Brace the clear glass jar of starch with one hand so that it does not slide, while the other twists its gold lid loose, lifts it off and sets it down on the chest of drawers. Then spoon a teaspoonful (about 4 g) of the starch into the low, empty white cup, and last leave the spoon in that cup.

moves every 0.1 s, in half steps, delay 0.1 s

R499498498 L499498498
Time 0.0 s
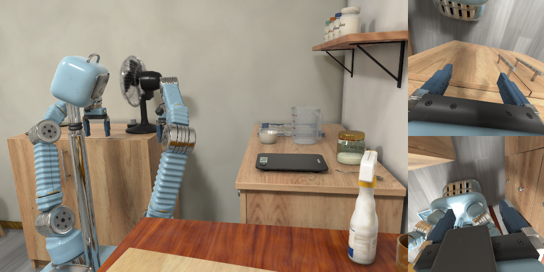C513 R464580575500600500598500479094e476561507 L371580622500600500402500522094e339562561

R499492498 L499492498
R499482498e500484500 L499482498e500484500
R499466498e500466500 L499466498e500466500
R499450498e501454502 L499450498e500454500
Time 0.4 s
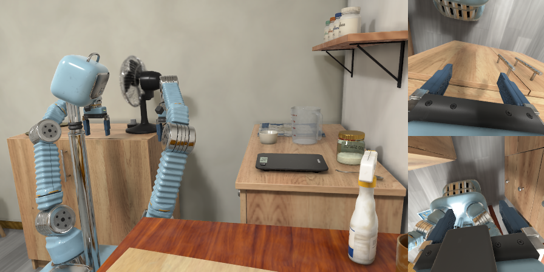C513 R464578575500600499598500479094e476560507 L371578622500600500402500522094e339562561

R499440498e500452506 L499440498e509454501
R500440500e498452507 L500440500e509452501
R499444498e499452504 L500444500e506450500
R499452498e500452500 L499452498e498454501
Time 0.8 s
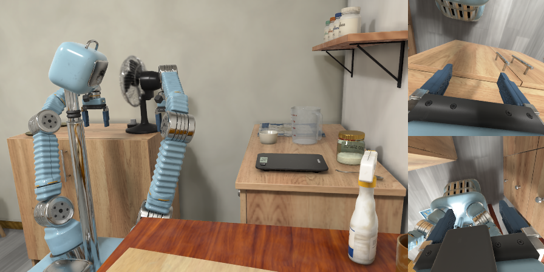C513 R464567575500600499598500479094e476551508 L371567622500600500402500522094e340552562

R499452498e500454500 L499452498e498454501
R499452498e500454500 L499450498e500454500
R499450498e500454500 L499450498e500454500
R499454498e499454498 L499452498e495454504
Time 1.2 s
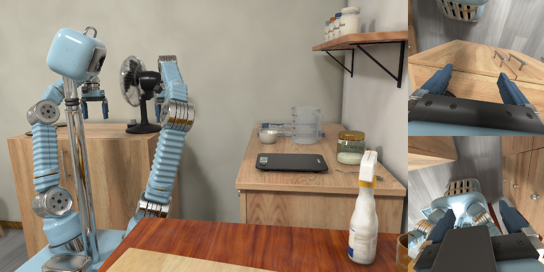C513 R464558575500600499598500479094e476542508 L371558622500600500402500522094e340543562

R499464498e500454494 L497464499e489454497
R499480498e500470494 L499480498e492470496
Le497488499
hold
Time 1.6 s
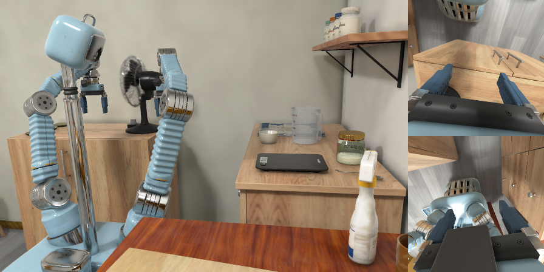C513 R464552575500600499598500479094e476533506 L371553622500600500402500522094e339534561

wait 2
L499496498
R503496497
R513496496502504499500
R532496489502508499500
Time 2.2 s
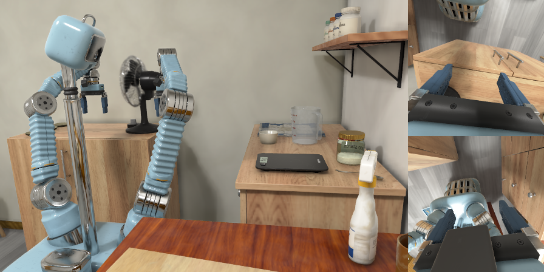C513 R464552575500600499598500479094e476533506 L371552622500600500402500522094e339535561

R556496483504514499500
R581494477506520498500
R601494473508524497500
R615494466508528497500
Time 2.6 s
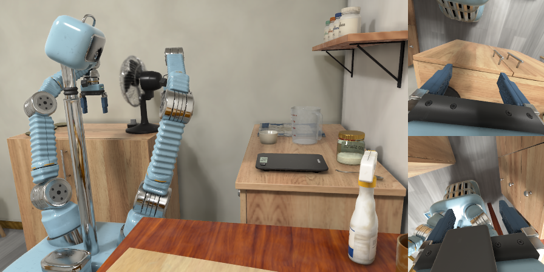C513 R474552572501600502596500471094e477534502 L371552622500600500402500522094e339535561

R619494464507530496500
R618494463508530493500
R619496460508530493500
R621496457508532493500
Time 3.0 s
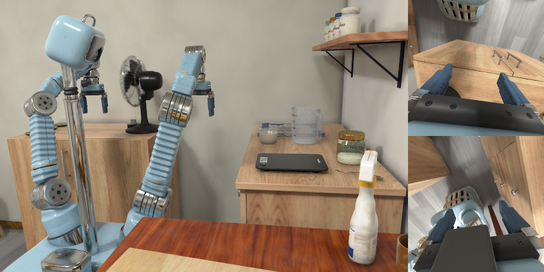C513 R497552566503600507588500453094e477535496 L371552622500600500402500522094e339535561

R618496456508532491500
R618498454507532489500
R616500451506532487500
R618500448506532487500
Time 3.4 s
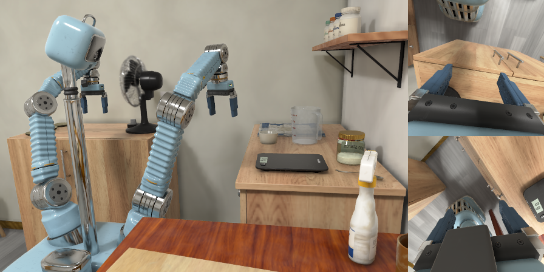C513 R520552557510599510576499435094e477535494 L371552622500600500402500522094e339535561

R617500446508532487500
R614500445508532485500
R614500443507532483500
R611500442506532481500
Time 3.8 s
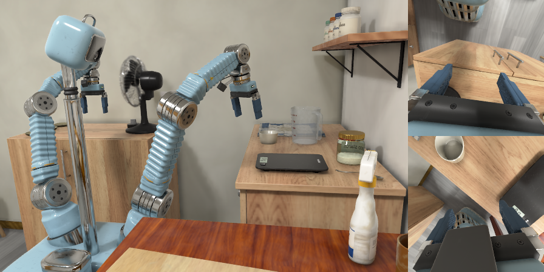C513 R543552547520597512560498420094e478535495 L371552622500600500402500522094e339535561

R612500439508532478500
R613498435509532476500
R612498433509532476500
R612498431508532474500
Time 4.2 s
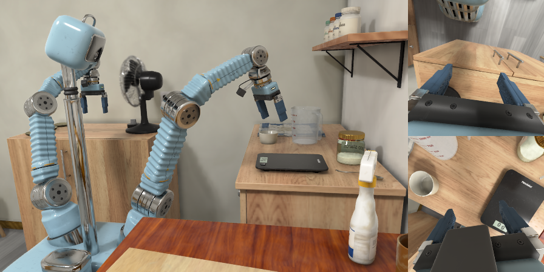C513 R565553535534593511542495409094e480535499 L371552622500600500402500522094e339535561

R611498429508534472500
R608496426509534470500
R607494424508534466500
R602494426508530466500
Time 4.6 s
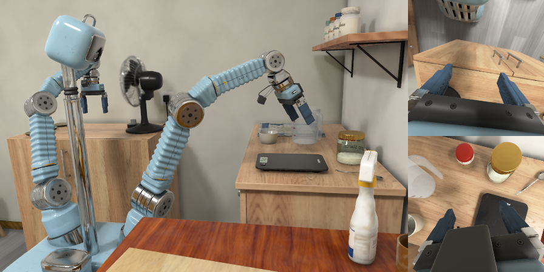C513 R586553521552585506519495402094e485536504 L371552622500600500402500522094e339535561

R591494432508528468500
R573492442508522472500
R552492459506516479500
R530494477502510487500
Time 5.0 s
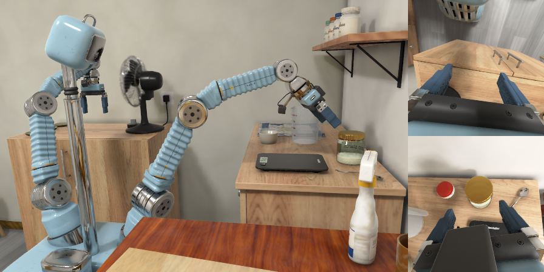C513 R604553508568573499500499400094e489538508 L371552622500600500402500522094e339535561

R514496491
hold
hold
hold
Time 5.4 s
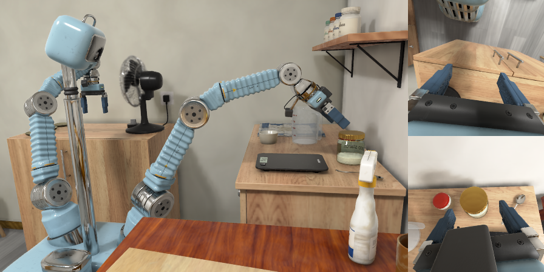C513 R608553505572569497496499400094e491539509 L371552622500600500402500522094e339535561

hold
hold
R496494499
hold
R496494499502500499500
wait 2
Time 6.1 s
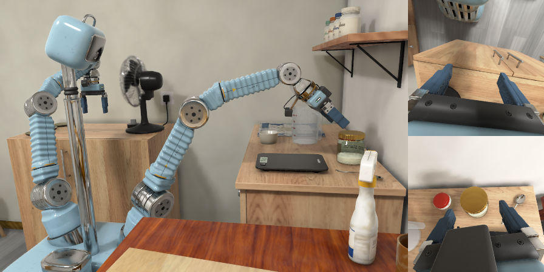C513 R608553505572569497496500400094e490539509 L371552622500600500402500522094e339535561

R504500501
R513506500
R524518502
R530524502500498500500
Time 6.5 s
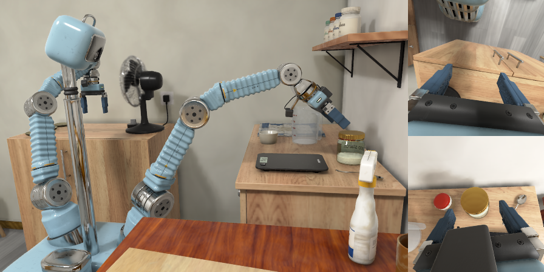C513 R609553505572569497496500400094e491540510 L371552622500600500402500522094e339535561

R535528503
R534526501
R530520501
R523516499
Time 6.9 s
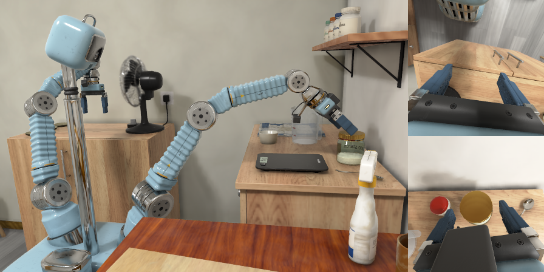C513 R616559506572570498497500400094e498543514 L371552622500600500402500522094e339535561

R516510499
R510506499
hold
hold
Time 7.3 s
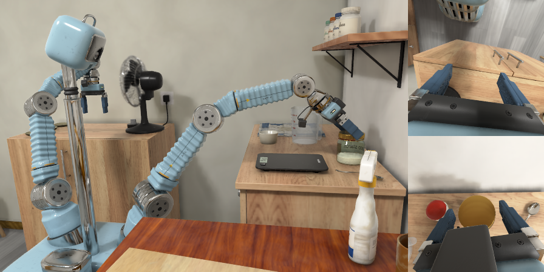C513 R620563506572570498497500400094e502546515 L371552622500600500402500522094e339535561

hold
R497496499500500500460
R497496499500500500460
R499496498500500500460
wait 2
R497496499500500500460
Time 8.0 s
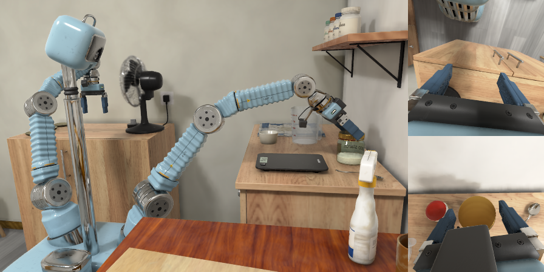C513 R620563506572570498497500400086e502547515 L371552622500600500402500522094e339535561

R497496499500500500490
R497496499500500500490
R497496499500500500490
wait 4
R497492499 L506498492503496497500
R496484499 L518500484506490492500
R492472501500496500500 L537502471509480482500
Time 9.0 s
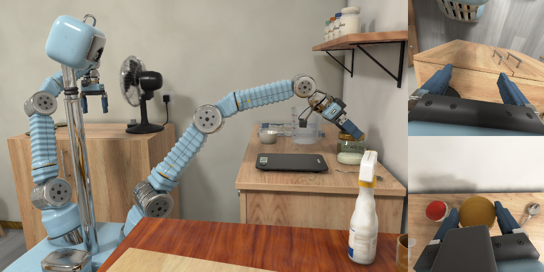C513 R620563506572570498497500400076e503547515 L371553621500600500402500521094e338535561

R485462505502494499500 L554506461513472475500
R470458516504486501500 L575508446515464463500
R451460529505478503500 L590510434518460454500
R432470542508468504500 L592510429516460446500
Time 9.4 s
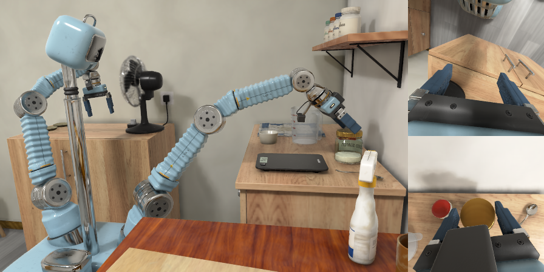C513 R618557507571570502501501400077e502546514 L382554614515598509401514504094e332533551

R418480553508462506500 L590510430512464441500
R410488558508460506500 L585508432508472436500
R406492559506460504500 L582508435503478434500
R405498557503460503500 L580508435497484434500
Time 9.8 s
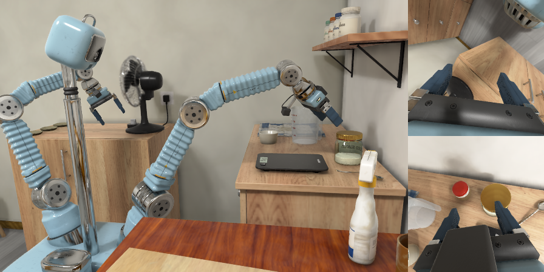C513 R603553517567571521524506403077e489538506 L399557601545586525415550484094e320535534

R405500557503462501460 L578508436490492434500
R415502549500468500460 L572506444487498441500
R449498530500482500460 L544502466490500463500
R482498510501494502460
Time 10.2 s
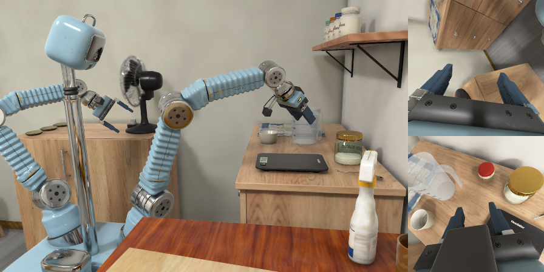C513 R586553528559571538548508412046e475535493 L415559589575561525445579475094e311539524

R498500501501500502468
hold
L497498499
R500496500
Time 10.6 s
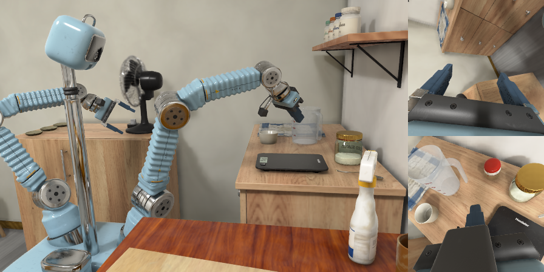C513 R583554530558571540550508414000e474535492 L417559587579557524449582473094e310540523

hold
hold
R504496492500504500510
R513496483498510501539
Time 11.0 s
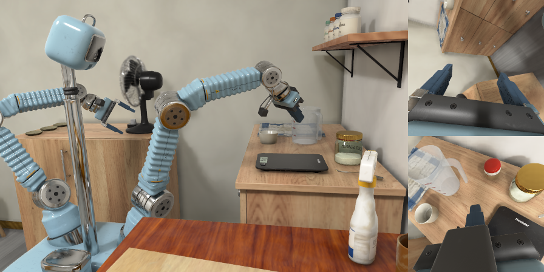C513 R584553530558571540550508414000e474535492 L417559587579557524449582473094e310540523

R530496469497518499500
R544496460496526499540
R551496451496532499540
R554496448495536497540
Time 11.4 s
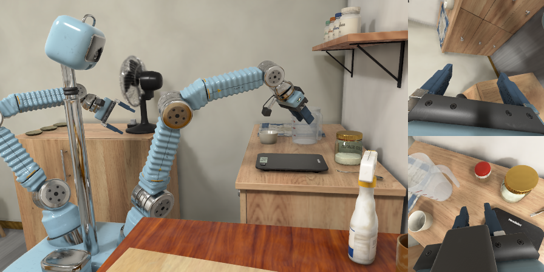C513 R588553526561572534542507410035e477535495 L417559587579557524449582473094e310540523

R557494443494536496537
R557494443494538496500
R554494446496536495500
R549494450496534493500
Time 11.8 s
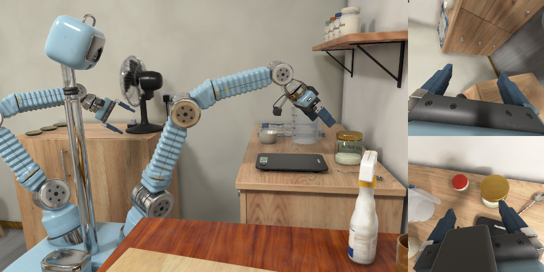C513 R600553514568572514517503401093e484536503 L417559587579557524449582473094e310540523

R537494460496526493500
R525494473496518495500
R510494486
hold
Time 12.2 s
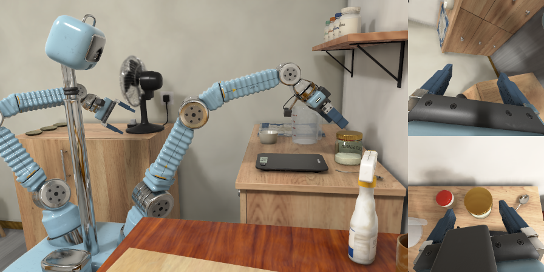C513 R608553506572570499499500400093e490539508 L417559587579557524449582473094e310540523

hold
hold
R502502499502502499500
R510508499
R520520497
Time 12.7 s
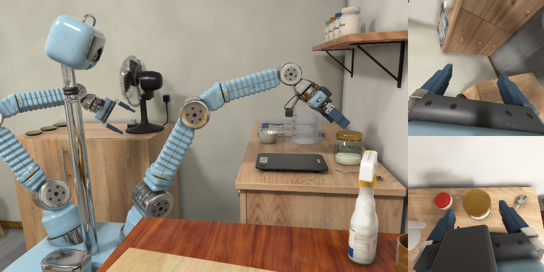C513 R608553506572569498498500400093e491539508 L417559587579557524449582473094e310540523

R528526497
R531530498
R529528499
R525524498
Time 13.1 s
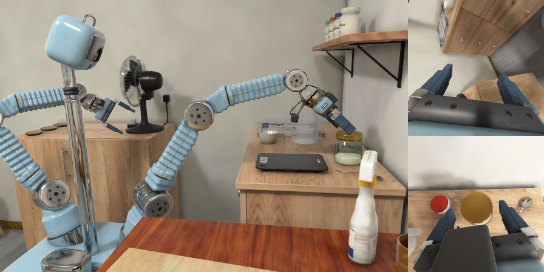C513 R614559505572569498497500400093e495542511 L417559587579557524449582473094e310540523

R521520499
R515512499
R508506499
hold
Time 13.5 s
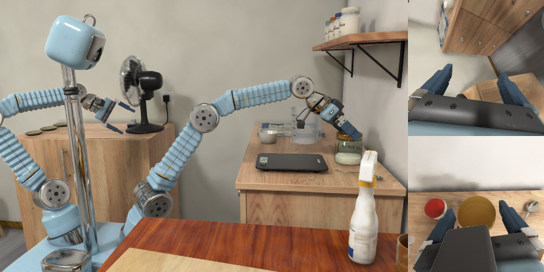C513 R619564505572569498497500400093e499545512 L417559587579557524449582473094e310540523

hold
hold
R498496501500500500460
R498496501500500500460
R497496499500500500460
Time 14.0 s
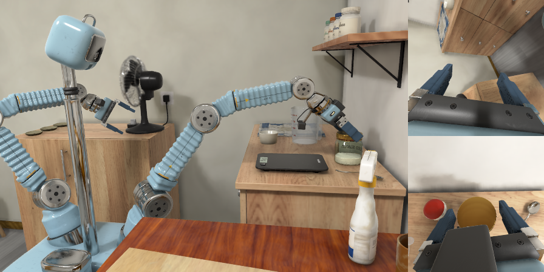C513 R619564505572569498497500400091e500545513 L417559587579557524449582473094e310540523

R497496499500500500460
R497496499500500500490
R497496499500500500490
R497496499500500500490
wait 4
R497490499 L505498496498498494500
R497484499 L515500493496498489500
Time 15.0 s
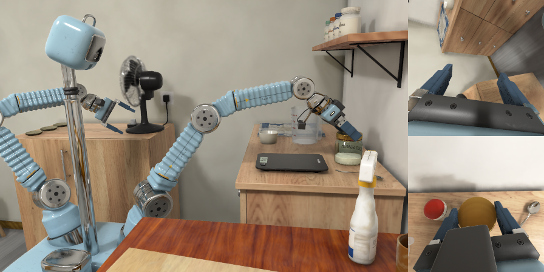C513 R619564505572569498497500400076e500545513 L417559587579557524449582473094e310540523

R494474502500498500500 L531502485493498479500
R487466506500494500500 L548504480490496470500
R472460518503488501500 L566506471484494463500
R454460528503480501500 L580508467476492460500
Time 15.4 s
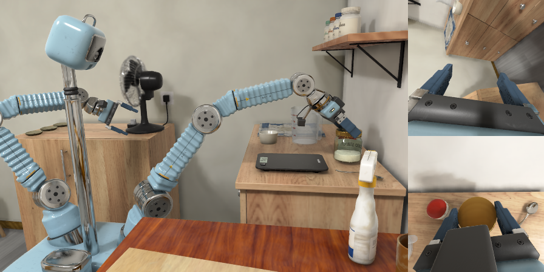C513 R618561506571570499498500400076e501545513 L423560585585548523460586468094e309540524

R434470543503472503500 L585508463471494463500
R420478552504466505500 L589508464465496472500
R412486557506462504500 L591510463462498481500
R410490558505462503500 L591510463460498488500
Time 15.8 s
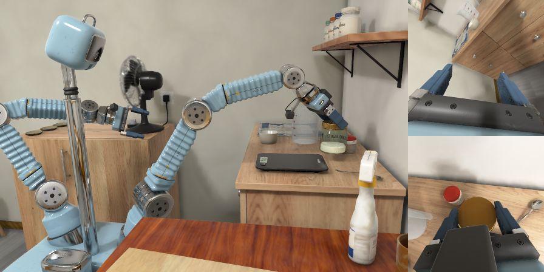C513 R607555514569571512515502401076e491539508 L440562578593531519482585450094e312538533

R406494559503462503500 L591508463460500492500
R406494559501464502500 L594506464458502495500
R405496557500464500500 L595504468459506497500
R405498557502466499500 L595504468461506498500
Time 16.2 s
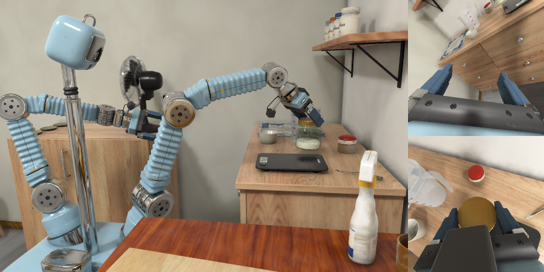C513 R590555525563572530539504408076e477534497 L458565572595530512487569429094e327533542

R405498557502468499500 L595504468463508498500e599486513
R407500556499470498500 L595504470465508497500
R407500556499470496500 L596502472467510496500
R408504554498470494500 L597502474469508496500
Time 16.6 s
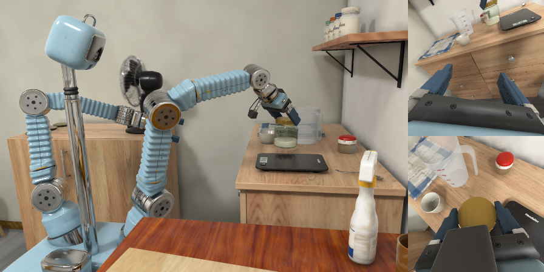C513 R572555537556571543558504419076e466534487 L477567566595531500484549414094e346530544

R419510548499474496500 L595502475473508494500
R431516540499478496500 L597502474473508494500
R451522529499484498500 L597502474474506492500
R468526517499490498500 L596502472474506492500
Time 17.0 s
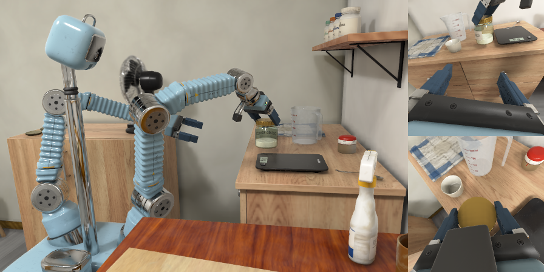C513 R557558546550570552572501430076e458535480 L496568561595528489480532407094e365531548

R484524508 L596500472474504492500
R492518501 L596498472474502492500
R496510499 L594498471476500491500e588536498
R497504499 L590498472478498492500
